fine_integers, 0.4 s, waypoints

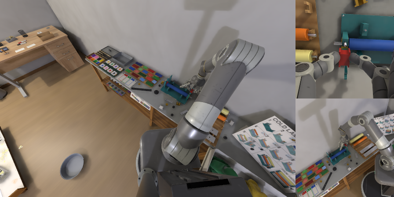R 550 -324 143, -1 1 -100, 69 72 0, 17, tips 0 -22 175, 30 107 171, 0 18 177, -30 95 176. Base. Camera 10 150 896, 54 -4 -84, -8 -100 0
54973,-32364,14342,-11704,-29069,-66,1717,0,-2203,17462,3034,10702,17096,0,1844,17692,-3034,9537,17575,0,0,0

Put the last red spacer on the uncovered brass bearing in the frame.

54941,-32364,13280,-11752,-29117,-23,220,0,109,16465,3034,10841,17028,0,-1672,15888,-3034,9498,17592,14,-1,1
